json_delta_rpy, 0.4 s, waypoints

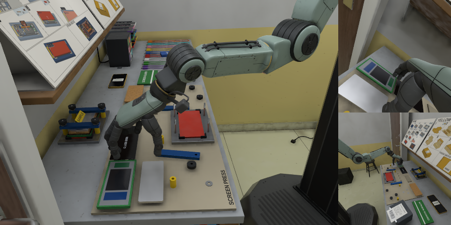R 756 44 70, 2 -1 -100, 94 -33 3, 86, tips 20 4 149, 31 108 150, 8 109 150, -13 49 80. Base. Camera 853 602 504, -28 -82 -50, -94 34 -3

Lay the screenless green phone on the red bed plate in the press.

{"arm": {"position": {"x": 65.9, "y": 42.3, "z": -5.4}, "rotation": {"roll": 0.2, "pitch": -0.5, "yaw": 0.1}, "thumb": {"thumb_x": 0.1, "thumb_y": -0.7, "thumb_z": 0.0}, "index": {"index_x": 0.0, "index_y": 0.2, "index_z": 0.0}, "middle": {"middle_x": 0.0, "middle_y": 0.2, "middle_z": 0.0}, "ring": {"ring_x": 0.0, "ring_y": -0.1, "ring_z": -0.6}}}
